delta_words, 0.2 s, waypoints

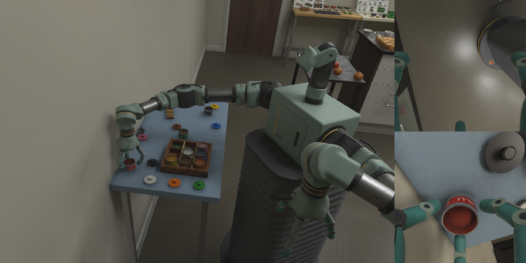R -263 863 1005, -2 100 0, 46 1 -89, 61, tips 0 -39 147, 33 19 146, -33 19 146. L 293 643 494, 0 100 0, -39 0 92, 142, tips 0 82 147, 71 -41 147, -71 -41 147. Base. Camera 908, 2 57 82, 100 -4 0

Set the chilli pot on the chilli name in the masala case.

R right 0 close 10t500506500i496498501m504498501 L right 0 tipaway 0 B500500500
